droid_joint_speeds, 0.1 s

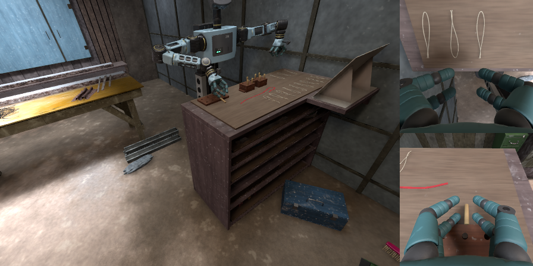R joints 83 89 -104 140 -153 53 -18, 464 -285 947, 74 3 -67, 4 -100 0, 22, tips 18 -19 131, 19 19 131, -19 19 131, -19 -19 131. L joints 88 93 -76 128 -82 100 -54, 344 358 1024, 0 0 -100, 0 -100 0, 34, tips 19 25 109, 19 -25 110, -19 -25 110, -19 25 110. Torso joints 695. Base. Camera 1301 -957 1403, -71 41 -57, 55 83 -8

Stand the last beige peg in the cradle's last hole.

[-0.13, -0.05, -0.08, -0.04, -0.26, -0.05, 0.17, 0.80, 0.000, 0.000, 0.000, 0.000, 0.000, 0.000, 0.000, 0.000, 0.000, 0.000, 0.000, 0.000, 0.00, 0.00, 0.00, 0.00, 0.00, 0.00, 0.00, 0.69, 0.000, 0.000, 0.000, 0.000, 0.000, 0.000, 0.000, 0.000, 0.000, 0.000, 0.000, 0.000, 0.000, 0.000, 0.000, 0.00]
